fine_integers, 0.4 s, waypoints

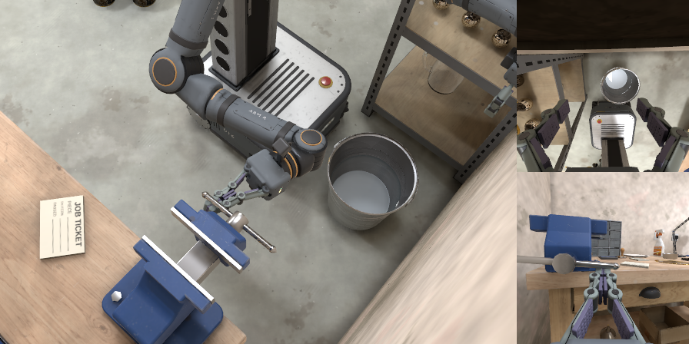R 365 -605 904, -17 -95 26, -98 18 0, 0. L 622 74 715, 0 0 -100, 0 -100 0, 106. Camera 631 -816 1795, -26 32 -91, 75 66 2
36482,-60509,90364,9040,-10803,11734,0,62245,7370,71485,-31387,19,50,10600

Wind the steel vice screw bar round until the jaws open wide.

41627,-60086,99534,8936,-10832,11670,0,62268,7525,71436,-31404,2,16,10600
